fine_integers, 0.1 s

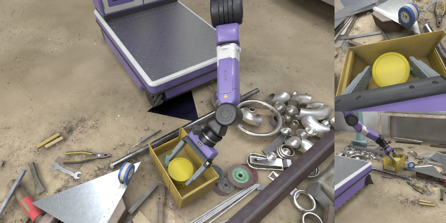R 717 -323 91, 5 -70 -71, -100 -6 0, 100. Camera 987 -537 841, -54 32 -78, 50 86 0
71727,-32270,9128,18233,-17148,7546,10004

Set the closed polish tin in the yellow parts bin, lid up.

71599,-32304,12403,18186,-17066,7549,10004
